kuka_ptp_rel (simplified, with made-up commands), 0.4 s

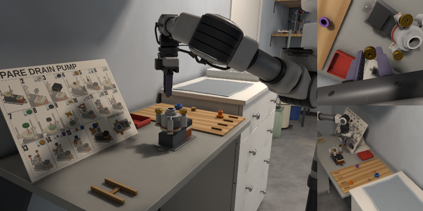R joints -53 110 76 115 66 93 -93, 648 -70 162, 1 0 -100, -45 89 -1, 23. Torso joints 613. Base. Camera 419 858 363, 26 -93 -26, -96 -27 1

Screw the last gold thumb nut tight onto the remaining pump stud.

PTP_REL {A1 -11.54, A2 -0.69, A3 -4.28, A4 3.73, A5 -1.64, A6 2.18, A7 -19.15}
GRIP(14.8)
